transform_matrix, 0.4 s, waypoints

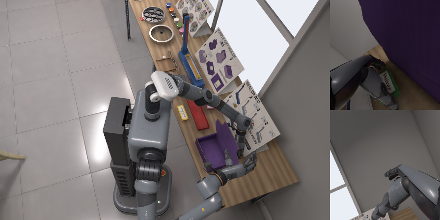R 453 -98 1369, 27 91 -31, 92 -15 36, 96, tips 17 -13 122, 29 106 123, 6 107 125, -18 107 121. L 569 155 826, -18 -9 -98, -23 97 -5, 96, tips 17 13 122, 29 -106 123, 6 -107 125, -18 -107 121. Base. Camera 110 -566 2458, -1 51 -86, 99 11 6
right matrix: -0.286 0.919 0.272 0.453 0.383 -0.150 0.912 -0.098 0.878 0.365 -0.309 1.369; gripper: 0.096; thumb: 0.017 -0.013 0.122; index: 0.029 0.106 0.123; middle: 0.006 0.107 0.125; ring: -0.018 0.107 0.121
left matrix: -0.957 -0.229 -0.181 0.569 -0.215 0.972 -0.093 0.155 0.197 -0.050 -0.979 0.826; gripper: 0.096; thumb: 0.017 0.013 0.122; index: 0.029 -0.106 0.123; middle: 0.006 -0.107 0.125; ring: -0.018 -0.107 0.121
base: 0.000 0.000 0.000

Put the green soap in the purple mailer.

right matrix: -0.287 0.919 0.272 0.452 0.383 -0.150 0.911 -0.097 0.878 0.366 -0.309 1.369
left matrix: -0.957 -0.229 -0.178 0.568 -0.215 0.972 -0.092 0.156 0.194 -0.049 -0.980 0.824; gripper: 0.094; thumb: 0.017 0.006 0.123; index: 0.029 -0.099 0.124; middle: 0.006 -0.100 0.125; ring: -0.017 -0.100 0.121
